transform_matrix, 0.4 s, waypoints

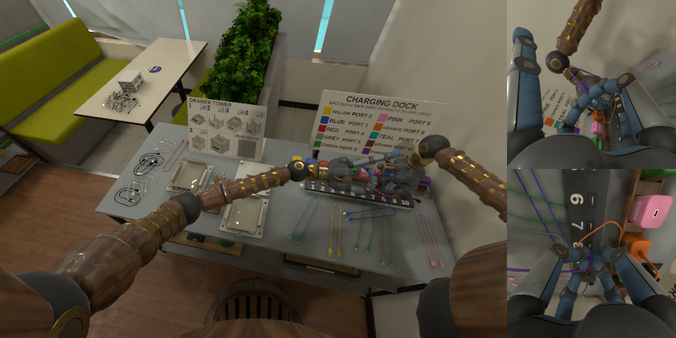R 578 -627 86, 1 -1 -100, 60 -80 1, 9, tips 0 -18 179, 13 0 179, 1 11 179, -16 -1 180. L 508 -446 281, -10 -99 0, -99 10 0, 0, tips 0 7 161, 128 0 172, 0 -9 162, -116 0 177. Base. Head 0 54. Camera 110 -5 885, 58 0 -81, 0 -100 0
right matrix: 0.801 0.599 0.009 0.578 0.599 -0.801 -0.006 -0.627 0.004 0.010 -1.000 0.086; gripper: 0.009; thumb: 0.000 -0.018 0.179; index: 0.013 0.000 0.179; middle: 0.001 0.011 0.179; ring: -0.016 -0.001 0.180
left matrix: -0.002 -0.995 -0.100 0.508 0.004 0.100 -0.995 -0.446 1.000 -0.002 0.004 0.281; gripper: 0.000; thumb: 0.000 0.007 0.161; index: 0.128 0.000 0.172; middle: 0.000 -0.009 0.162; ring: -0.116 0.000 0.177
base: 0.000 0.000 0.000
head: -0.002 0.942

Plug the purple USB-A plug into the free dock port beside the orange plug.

right matrix: 0.795 0.606 0.016 0.578 0.607 -0.795 -0.009 -0.629 0.008 0.017 -1.000 0.071; gripper: 0.000; thumb: 0.000 -0.010 0.176; index: 0.002 0.000 0.173; middle: 0.000 -0.001 0.173; ring: -0.003 0.000 0.173
left matrix: -0.002 -0.995 -0.101 0.508 0.004 0.100 -0.995 -0.446 1.000 -0.002 0.004 0.281; thumb: 0.000 -0.004 0.151; index: 0.129 0.000 0.171; middle: 0.000 0.007 0.149; ring: -0.115 0.000 0.177
head: -0.001 0.943
